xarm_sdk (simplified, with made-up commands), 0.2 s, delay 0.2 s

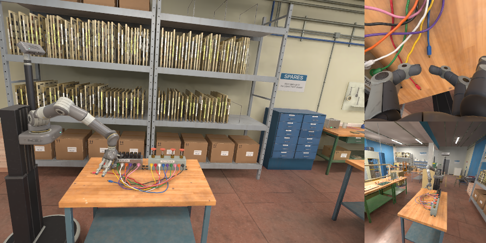R 607 -121 109, -4 1 -100, -50 -86 1, 16, tips 0 -21 158, 30 124 157, 0 19 160, -30 123 158. Base. Camera 862 -1673 925, 18 95 -24, 98 -17 8
arm.set_servo_cartesian([607.1, -121.1, 109.0, 179.3, 2.3, -30.3])
arm.set_gripper_position(90)
arm.move_thumb(0.0, -20.9, 157.6)
arm.move_index(30.3, 124.4, 157.2)
arm.move_middle(0.0, 18.6, 160.0)
arm.move_ring(-30.3, 123.3, 158.3)
base.move(0.0, 0.0, 0.0)

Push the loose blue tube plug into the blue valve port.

arm.set_servo_cartesian([611.1, -142.2, 111.3, 177.1, 3.0, -20.8])
arm.set_gripper_position(93)
arm.move_thumb(0.0, -20.8, 157.7)
arm.move_index(30.3, 124.5, 157.1)
arm.move_middle(0.0, 18.6, 159.8)
arm.move_ring(-30.3, 125.1, 157.1)
